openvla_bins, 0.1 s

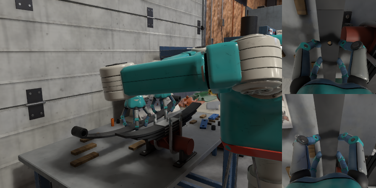R 111 82 1045, 14 94 31, 12 29 -95, 59, tips 0 -36 123, 36 0 123, 0 36 123, -36 0 123. L -21 127 888, 3 98 17, 99 -5 10, 58, tips 0 39 122, 33 0 122, 0 -33 122, -39 0 123. Base. Camera 381, -3 -98 -17

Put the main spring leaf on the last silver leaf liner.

131 116 123 128 128 128 88 128 128 128 128 128 128 128 128 128 128 128 128 132 116 122 128 127 128 88 128 128 128 128 128 128 128 128 128 128 128 128 128 128 128
